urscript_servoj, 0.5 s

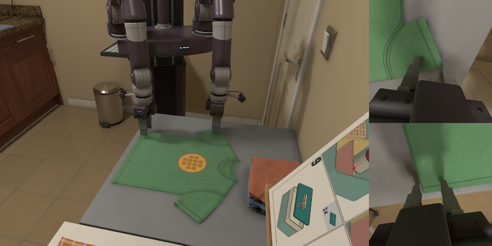R joints -11 49 30 94 0 9 -58, 409 -122 831, -1 0 -100, 93 -36 -1, 40. L joints -4 49 31 88 0 12 -107, 431 160 830, -1 0 -100, -93 36 1, 40. Torso joints 792. Base. Camera 1300 -109 1424, -83 13 -54, 15 99 1
servoj([-0.1890, 0.8488, 0.5153, 1.6326, -0.0051, 0.1495, -1.0067]) # right
rq_move(146) # right
servoj([-0.0774, 0.8567, 0.5416, 1.5352, 0.0069, 0.2149, -1.8722]) # left
rq_move(146) # left
set_torso([0.792])
set_base([0.000, 0.000, 0.0000])

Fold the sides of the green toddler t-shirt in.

servoj([-0.1862, 0.8893, 0.5193, 1.6011, -0.0068, 0.1352, -1.0075]) # right
servoj([-0.0730, 0.9004, 0.5406, 1.4988, 0.0059, 0.2071, -1.8756]) # left
